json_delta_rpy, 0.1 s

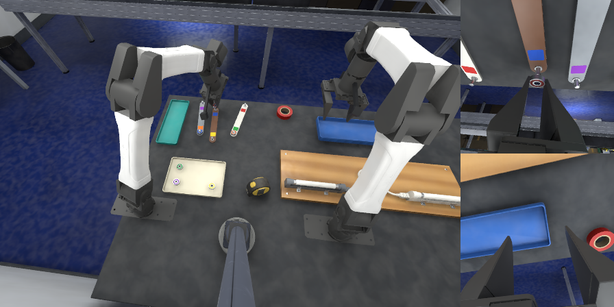R 396 -296 118, -2 2 -100, -2 100 2, 75. L 489 138 37, 39 -10 -91, 24 97 0, 21. Camera -92 8 630, 52 6 -85, 11 -99 0

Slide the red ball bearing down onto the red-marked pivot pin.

{"left": {"grip": 0.14}}
